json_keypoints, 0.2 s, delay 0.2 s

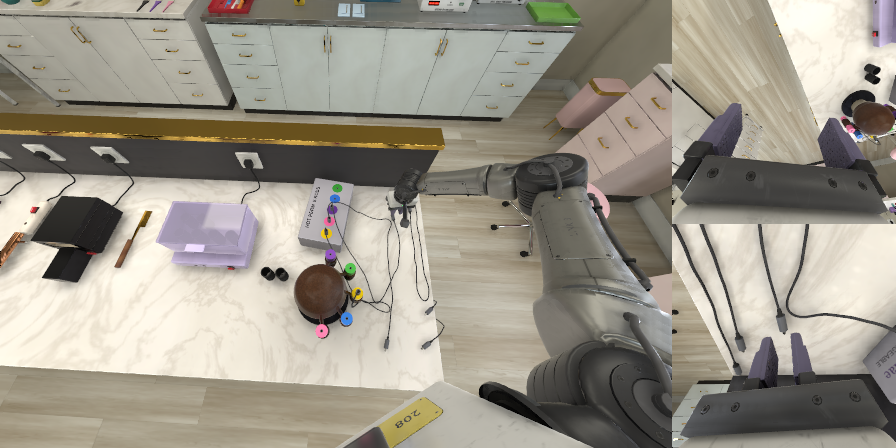R 502 -424 71, 5 -2 -100, 32 95 0, 20. L 300 470 480, 0 0 -100, 42 -91 0, 94. Base. Head -26 64. Camera 216 -27 821, 40 -19 -90, -44 -90 0
{"right": {"points": [495.9, -421.7, 190.4, 495.6, -442.5, 70.6, 508.2, -404.9, 70.6]}, "left": {"points": [299.3, 470.0, 599.6, 323.9, 418.3, 479.7, 275.6, 521.6, 479.5]}, "base": [0.0, 0.0, 0.000], "head": [-0.452, 1.116]}

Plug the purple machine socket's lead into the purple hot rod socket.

{"right": {"points": [509.2, -428.7, 144.5, 509.0, -449.4, 24.7, 521.6, -411.8, 24.7]}, "left": {"points": [299.3, 470.1, 599.7, 323.8, 418.5, 479.8, 275.6, 521.7, 479.6]}, "base": [-0.1, -0.1, 0.000]}
